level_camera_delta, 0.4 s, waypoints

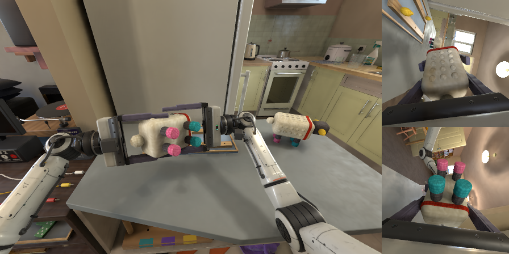R -71 259 385, -98 0 -20, -7 -94 33, 124. L -71 248 346, 98 0 20, -7 -94 33, 102. Base. Camera 453, 0 54 84, 100 0 0

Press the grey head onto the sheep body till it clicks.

R503500500500500500500 L502500500500500500490 B501500523
